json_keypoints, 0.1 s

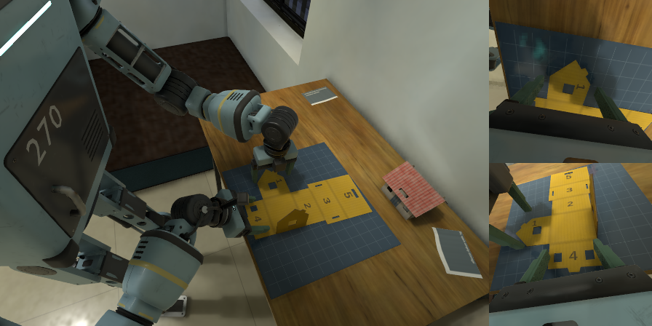R 419 -19 788, 73 24 -64, 32 -95 0, 83. L 473 108 788, 0 2 -100, 98 22 0, 96. Base. Camera 363 -324 1416, 4 61 -79, 100 -6 1
{"right": {"points": [331.7, -48.7, 864.4, 402.6, 29.7, 787.6, 435.5, -68.3, 787.5]}, "left": {"points": [473.8, 106.0, 907.6, 530.4, 120.5, 787.7, 416.6, 95.3, 787.6]}, "base": [0.0, 0.0, 0.000]}

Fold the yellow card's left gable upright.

{"right": {"points": [331.7, -48.7, 859.4, 402.6, 29.7, 782.6, 435.5, -68.3, 782.5]}, "left": {"points": [473.8, 106.1, 902.6, 530.4, 120.5, 782.7, 416.6, 95.3, 782.6]}, "base": [-0.1, 0.1, 0.000]}
